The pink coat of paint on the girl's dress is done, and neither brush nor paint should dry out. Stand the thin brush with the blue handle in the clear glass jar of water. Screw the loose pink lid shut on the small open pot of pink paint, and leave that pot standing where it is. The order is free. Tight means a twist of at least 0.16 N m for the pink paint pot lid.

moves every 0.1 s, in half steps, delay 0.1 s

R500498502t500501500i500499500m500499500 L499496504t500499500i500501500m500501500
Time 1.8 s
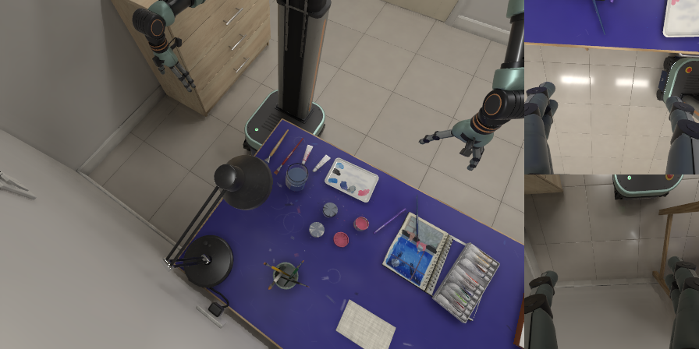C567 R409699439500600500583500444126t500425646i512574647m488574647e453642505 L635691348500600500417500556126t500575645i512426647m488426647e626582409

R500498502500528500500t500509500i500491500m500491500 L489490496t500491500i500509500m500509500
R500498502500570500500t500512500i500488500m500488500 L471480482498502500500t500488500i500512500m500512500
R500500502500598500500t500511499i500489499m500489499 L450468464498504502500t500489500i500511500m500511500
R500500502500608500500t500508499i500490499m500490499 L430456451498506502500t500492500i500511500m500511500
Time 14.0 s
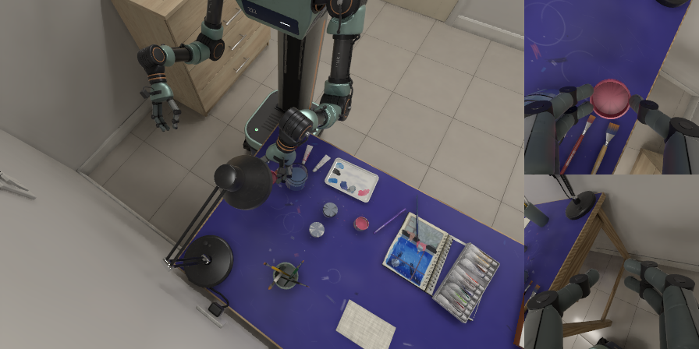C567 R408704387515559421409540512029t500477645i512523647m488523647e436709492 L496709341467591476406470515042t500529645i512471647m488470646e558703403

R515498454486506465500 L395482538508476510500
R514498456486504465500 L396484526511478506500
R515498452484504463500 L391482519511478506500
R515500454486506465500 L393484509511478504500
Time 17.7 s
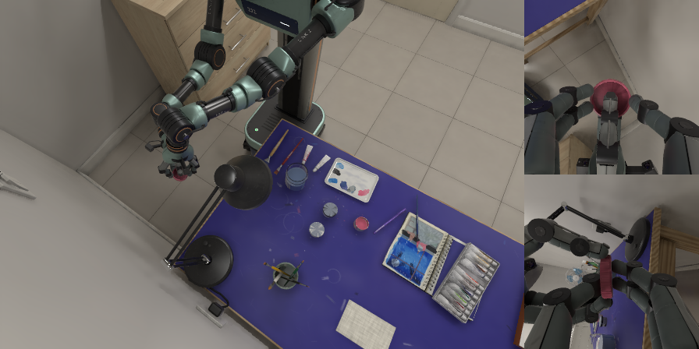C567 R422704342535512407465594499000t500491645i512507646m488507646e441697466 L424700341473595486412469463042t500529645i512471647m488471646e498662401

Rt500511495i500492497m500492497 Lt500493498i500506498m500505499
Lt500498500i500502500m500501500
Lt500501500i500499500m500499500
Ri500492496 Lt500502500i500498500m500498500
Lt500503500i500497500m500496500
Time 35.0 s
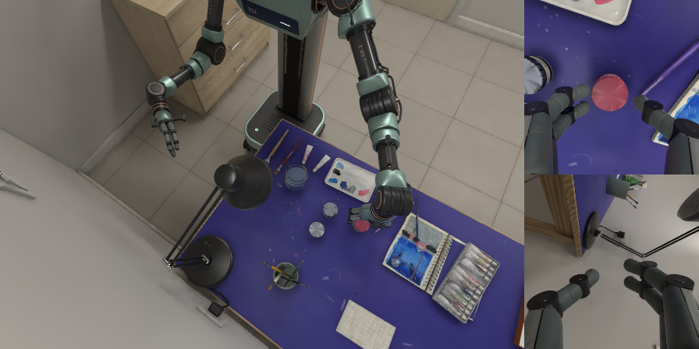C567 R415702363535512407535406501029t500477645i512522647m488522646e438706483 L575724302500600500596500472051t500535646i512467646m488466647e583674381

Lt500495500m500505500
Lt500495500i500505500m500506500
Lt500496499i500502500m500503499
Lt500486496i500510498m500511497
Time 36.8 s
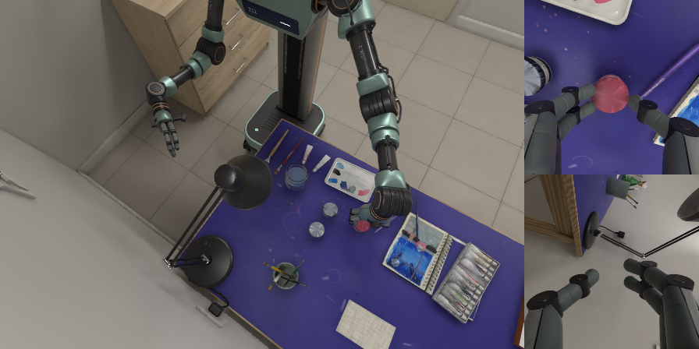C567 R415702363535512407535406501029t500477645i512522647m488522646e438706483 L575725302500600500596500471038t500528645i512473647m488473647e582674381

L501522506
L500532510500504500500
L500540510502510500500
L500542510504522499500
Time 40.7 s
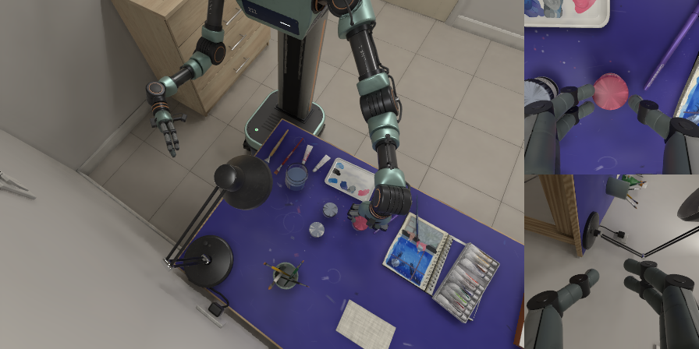C567 R415702363535512407535406501029t500477645i512522647m488522646e438706483 L574723303500600500589500454038t500528645i512473647m488472646e583674382

Lt500498500i500502500m500503500
L499496504t500491498i500507499m500507499
Lt500502500i500499500m500500501
Lt500503501
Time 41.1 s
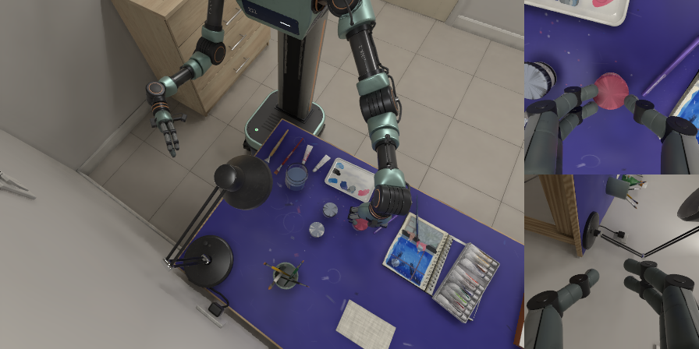C567 R415702363535512407535406501029t500477645i512522647m488522646e438706483 L574723303500600500594500465028t500522644i512477646m488477646e583674381

Lt500504501m500498500
L499500504
L501506506
L501508506
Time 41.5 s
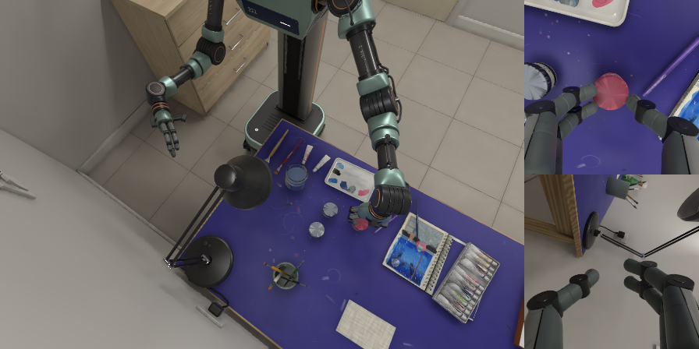C567 R415702363535512407535406501029t500477645i512522647m488522646e438706483 L574724303500600500594500465034t500526645i512475646m488475646e583674382

hold
hold
hold
L500500502
L500506502
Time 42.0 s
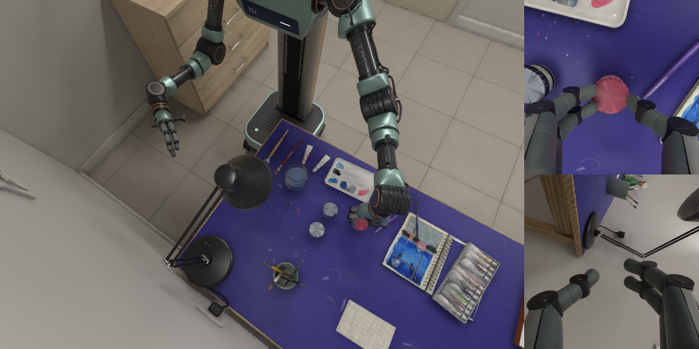C567 R415702363535512407535406501029t500477645i512522647m488522646e438706483 L574725303500600500594500465034t500526645i512475646m488475646e583675382

L499514504
L499526506i500500501
L501538506500504498500m500499501
L501546508502510498500
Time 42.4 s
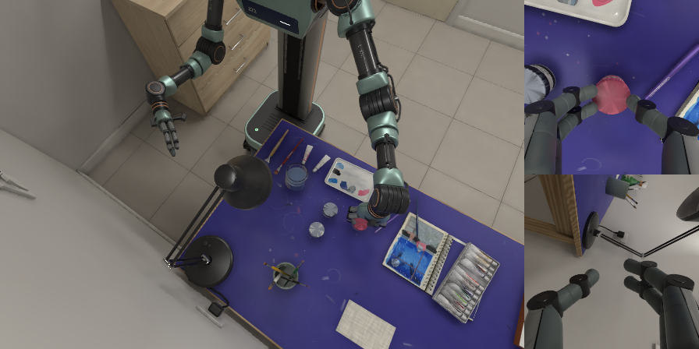C567 R415701363535512407535406501029t500477645i512522647m488522646e438706483 L573726303499600499593501464033t500526645i512476645m488476645e583675382

L502550509502522498500t500499500i500498502
L503550507503534496500t500494498i500500501m500500501
L505550507505540497500t500488497i500504501m500504501
L503550505505540497500t500482494i500508499m500508499
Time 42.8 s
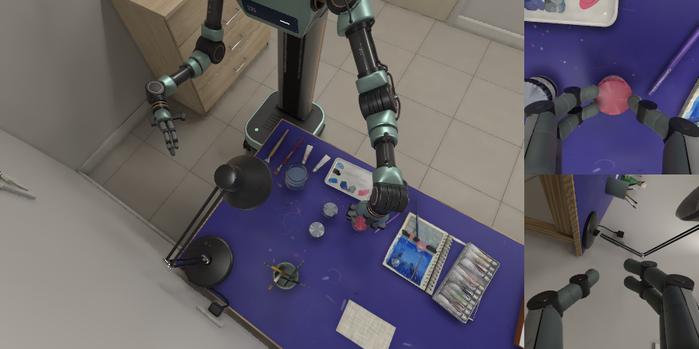C567 R414701364535511407535406502029t500477645i512522647m488522646e438706482 L573726304499600498586500448033t500527645i512478644m488478644e583676382

L503550505505540497500t500476492i500513498m500513498
L503550505505540497500t500480493i500511498m500511498
L503548507504540499500t500482495i500508500m500507500
L497546508504542501500t500489497i500501502m500500502
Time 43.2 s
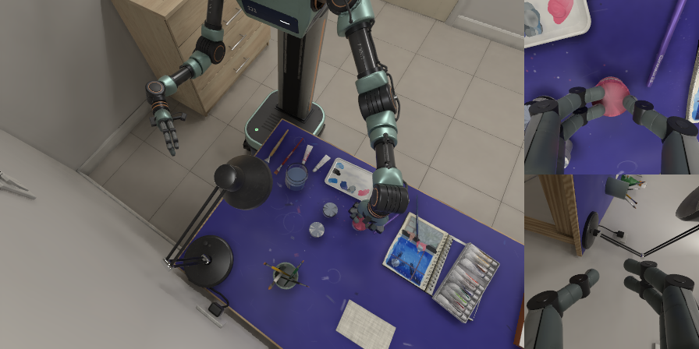C567 R415701364535511407535406502029t500477645i512522647m488522646e438706482 L574727303500600498568498427018t500521643i512486641m488487641e583675382

L496544509504542501500t500495500i500495504m500495504
R503500496 L496544509506542501500t500498500i500492504m500492504
L497544508506542501500t500500501i500490505m500490505
L497544508506540501500t500502502i500489505m500489505
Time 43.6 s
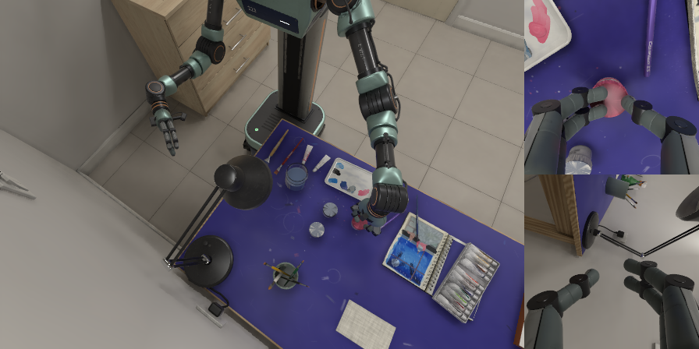C567 R414701364535511407535406502029t500477645i512522647m488522646e438706482 L574727303500600497544498410015t500520643i512487641m488487641e583676383

R503500494 L499544508506526501500t500503502i500489505
Lt500504502i500488505m500488505
Lt500505502
hold
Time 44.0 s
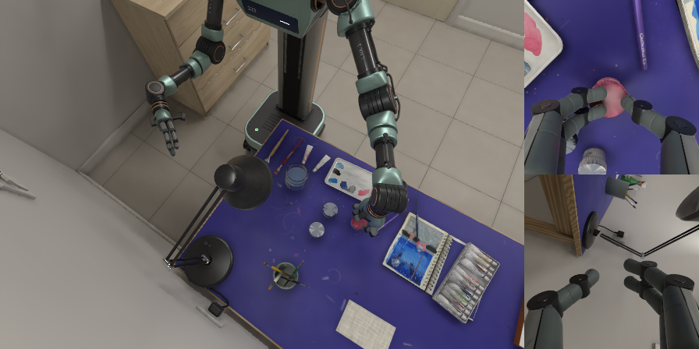C567 R414701364535511407535406502029t500477645i512522647m488522646e438706482 L574727303500600498531498405016t500519643i512487641m488487641e583676382

L499546508i500488505m500488505
L498552510t500506502m500487505
L498556510506504501500t500507503i500487506
L498558510506514501500t500508503
L498558510506524499500t500508503i500485506m500485506
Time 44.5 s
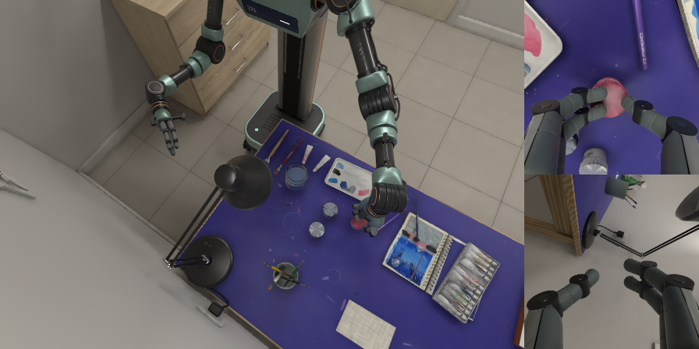C567 R414701364535511407535406502029t500477645i512522647m488522646e438706482 L574727303500600497530497405016t500520643i512487641m488487641e583676383

L498558510506530499500t500510503i500482507m500482507
L500558510508530501500t500511504i500479508m500479508
L500558510508520501500t500513505i500476509m500475509
Lt500514505i500474509m500472509
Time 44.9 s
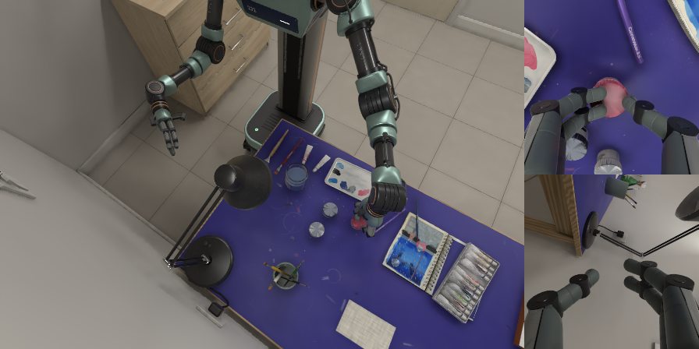C567 R414701364535511407535406502029t500477645i512522647m488522646e438706482 L573727303500600496512496401018t500521643i512486641m488487641e583676383

L500560510508504501500t500515505i500472509m500470509
Lt500516504i500469508m500467508
Lt500504500i500467508m500464508
L502554511t500495498i500465508m500462507
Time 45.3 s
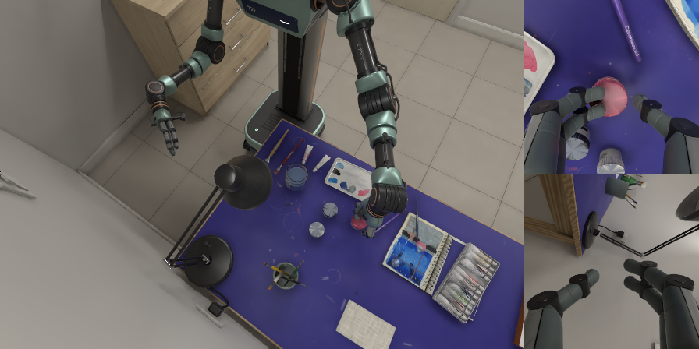C567 R414701364535511407535406502029t500477645i512522647m488522646e438706482 L573726303500600497509497400034t500535647i512484642m488486642e583676382

L501522506t500493498i500464508m500460507
L502488500t500497499i500462506m500459505
L503466496i500474501
L502434498i500510498m500512499
